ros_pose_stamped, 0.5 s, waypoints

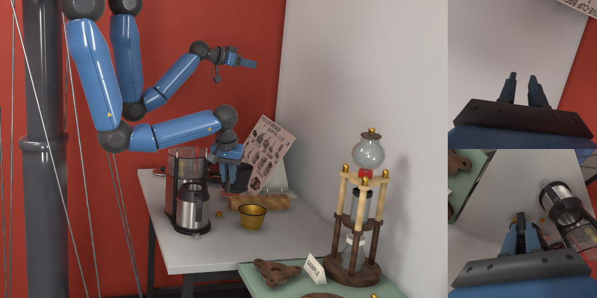R 476 1 237, 9 33 -94, -97 26 0, 17. L 509 464 545, 85 49 -21, -50 87 0, 27. Base. Camera 541 -1569 781, -5 96 -28, 100 7 7
right_pose: {position: {x: 0.4756, y: 0.0008, z: 0.2369}, orientation: {x: -0.599, y: 0.781, z: 0.104, w: 0.139}}
right_gripper: {position: 0.0171}
left_pose: {position: {x: 0.5093, y: 0.4638, z: 0.5452}, orientation: {x: -0.201, y: 0.751, z: 0.162, w: 0.608}}
left_gripper: {position: 0.0272}
base: {forward: 0.0000, left: 0.0000, turn_left: 0.000}

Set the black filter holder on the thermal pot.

right_pose: {position: {x: 0.4192, y: 0.0236, z: 0.2425}, orientation: {x: -0.731, y: 0.660, z: 0.128, w: 0.116}}
right_gripper: {position: 0.0000}
left_pose: {position: {x: 0.5087, y: 0.4636, z: 0.5455}, orientation: {x: -0.201, y: 0.751, z: 0.162, w: 0.608}}
base: {forward: -0.0001, left: 0.0002, turn_left: 0.000}
